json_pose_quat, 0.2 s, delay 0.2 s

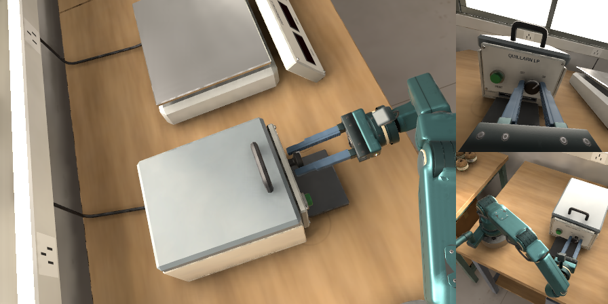R 346 76 87, 2 99 -13, 99 0 12, 31. Camera 73 132 757, 45 8 -89, -27 -94 -22
{"arm": {"position": [0.346, 0.076, 0.087], "rotation": [0.434, -0.504, -0.557, -0.497], "gripper": 0.031}}

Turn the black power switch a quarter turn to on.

{"arm": {"position": [0.345, 0.076, 0.086], "rotation": [0.476, -0.542, -0.522, -0.455], "gripper": 0.021}}
